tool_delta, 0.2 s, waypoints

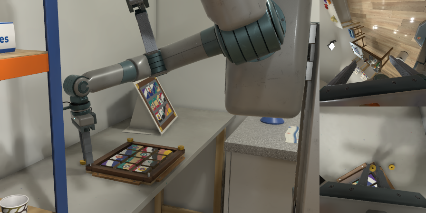R -244 487 1271, 10 99 5, -43 0 90, 23. L -31 20 774, 22 64 -74, 20 71 67, 128. Base. Camera 539, 0 23 97, 100 -1 0

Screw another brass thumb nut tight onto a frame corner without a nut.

R500503504500500500477 L501500500500500500500 B500499500
